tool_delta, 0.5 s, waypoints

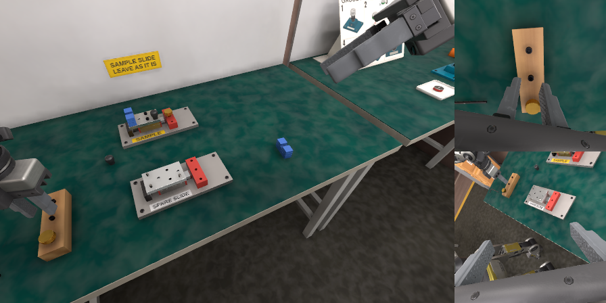R 145 132 282, -74 67 -1, 31 36 88, 110. L -375 392 212, 0 100 0, 99 0 17, 28. Base. Camera 1284, 0 73 69, 100 0 0

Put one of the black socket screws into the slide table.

L500501529500500500500 B500500500
